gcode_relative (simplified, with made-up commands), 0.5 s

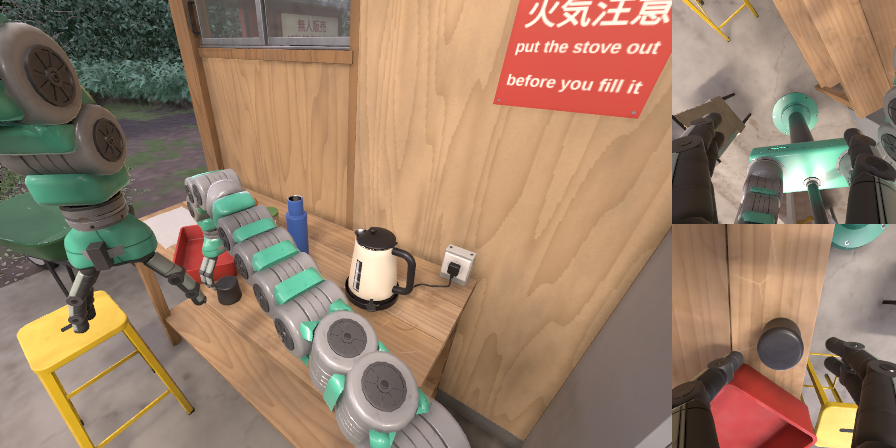R 811 -45 107, 0 0 -100, -58 81 0, 89, tips 0 -53 145, 12 52 146, -12 52 146. L 430 76 388, 0 0 -100, -19 -98 0, 126, tips 0 75 145, 12 -74 147, -12 -74 147. Camera 31 -40 715, 77 -38 -52, -44 -90 0

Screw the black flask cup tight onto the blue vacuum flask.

T1 G91 G1 X10.9 Y2.3 Z-57.9 A0.0 B0.0 C0.0 S73.8
T1 M100 (thumb) 0.0 4.1 0.0
T1 M100 (index) 0.0 -9.2 -0.1
T1 M100 (middle) 0.0 -9.2 -0.1
